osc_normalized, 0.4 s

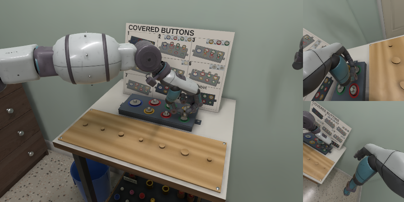R 663 -413 326, 0 0 -100, 100 0 0, 119, tips 21 -14 152, 30 130 154, 6 130 155. L 875 -171 42, 3 -7 -100, -44 90 -7, 0, tips 24 -44 133, 27 -69 136, 9 -55 80. Camera 283 -259 486, 78 28 -55, 33 -94 -1

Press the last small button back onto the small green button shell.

[0.000, 0.000, 0.000, 0.000, 0.000, 0.000, -1.00, 0.000, 0.000, 0.000, 0.000, 0.000, 0.000, 0.000, 0.000, 0.000, -0.002, -0.003, -0.009, -0.001, 0.006, -0.005, 0.99, 0.000, 0.000, 0.000, 0.000, 0.000, 0.000, 0.000, -0.005, -0.011]
